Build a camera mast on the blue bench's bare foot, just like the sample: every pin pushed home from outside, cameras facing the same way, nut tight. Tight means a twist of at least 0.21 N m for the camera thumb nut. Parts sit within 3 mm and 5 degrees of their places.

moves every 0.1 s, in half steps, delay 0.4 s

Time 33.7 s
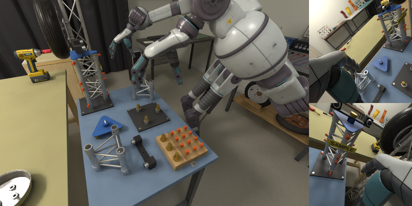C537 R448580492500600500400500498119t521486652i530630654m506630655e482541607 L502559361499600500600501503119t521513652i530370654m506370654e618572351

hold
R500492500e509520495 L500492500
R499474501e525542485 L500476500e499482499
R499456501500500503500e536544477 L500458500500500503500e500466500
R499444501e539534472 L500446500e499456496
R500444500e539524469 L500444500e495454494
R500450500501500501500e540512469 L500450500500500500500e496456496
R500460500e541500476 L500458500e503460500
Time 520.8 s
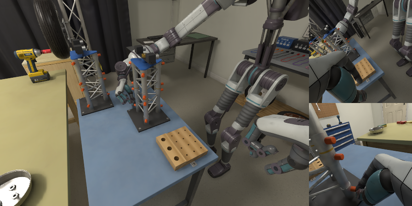C537 R463632430559570460444500417000t520548653i526564655m509554587e535562531 L562580298499600500534501406009t521463653i523420655m508445593e674497274

hold
Ri500503500
hold
Rt500503498
hold
Ri500503500
hold
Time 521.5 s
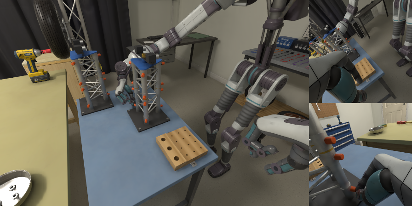C537 R463633430559570460444500417000t520547652i526563655m509554587e535562531 L562580299499600500534501406009t521463653i523420655m508445593e674497274

R491500505t501502500i501505501
R473500518t500495500i499515503m500500503
R464488535503500507500t500489501i499517502m500500505
R468470548507500517500t500487500i497518501m500500506
R483448558510500526500t500491501i497513500
R498432562510500528500t501497500i498504498e518454600
R512422565510500526500
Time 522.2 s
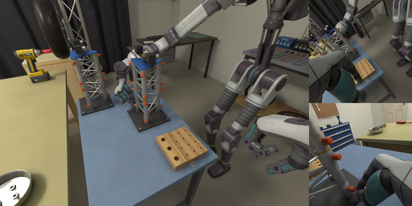C537 R461632432559570460444500417000t520546652i527565655m509554587e534562530 L562580298499600500534501406009t521463653i523420655m508445593e674497274

R516420563510498524500t501502500i500497499
R518424562511498522500
R518424562509498522500
R518422564509496522500
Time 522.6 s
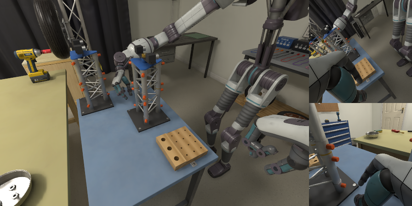C537 R456623444546582465444496417013t520534653i524583656m509554593e535554544 L562580298499600501534501406009t521463653i523420655m508445593e674497274

R520426566511494520500
R519428568511494518500t500501501
R517430570511494518500e528418565
R513432569513494518500
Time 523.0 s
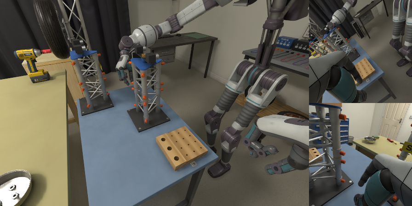C537 R460606458530591473446493416010t521536653i524580655m509554593e542541565 L562580298499600501534501406009t521463653i523420655m508445593e674497274

R507436572515492519500
R499448571518492517500
R490462563516494513500
R482476552515494508500
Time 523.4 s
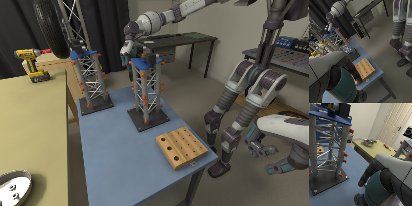C537 R464591473516597482450492414010t521537653i524580655m509554593e548525581 L562580299499600501534501406009t521463653i523420655m508445593e674497274

R480488537512496504500
R482496521
R492498509502500500500
hold
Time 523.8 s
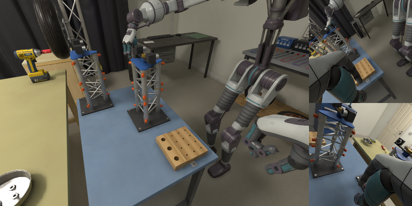C537 R463579490502600496456497410009t521537654i524580655m509554593e554509590 L562580299499600500534501406009t521463653i523420655m508445593e674497274

hold
hold
hold
hold
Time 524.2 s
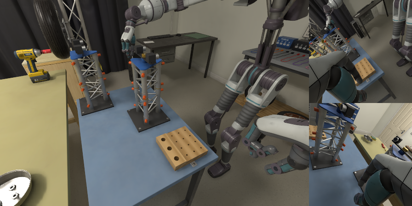C537 R460578494501600499457500410009t521537654i524580655m509554593e554509590 L562580298500600500534501406009t521463653i523420655m508445593e674497274

hold
hold
hold
hold
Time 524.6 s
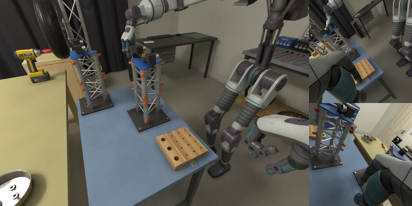C537 R460577494501600500457500410009t521537654i524580655m509554593e554509590 L562580298499600500534501406009t521463653i523420655m508445593e674497274

hold
hold
hold
hold
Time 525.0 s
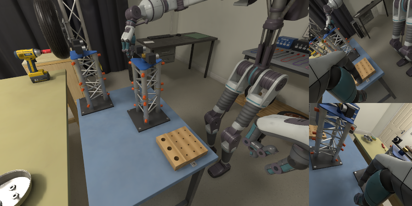C537 R460577494501600500457500410009t521537654i524580655m509554593e554509590 L562580298499600500534501406009t521463653i523420655m508445593e674497274

hold
hold
hold
hold
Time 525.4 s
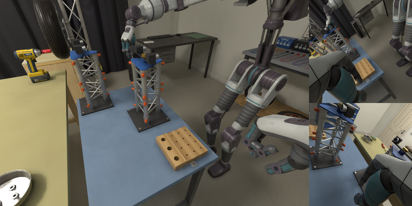C537 R460577494501600500457500410009t521537654i524580655m509554593e554509590 L562580298499600500534501406009t521463653i523420655m508445593e674497274

done
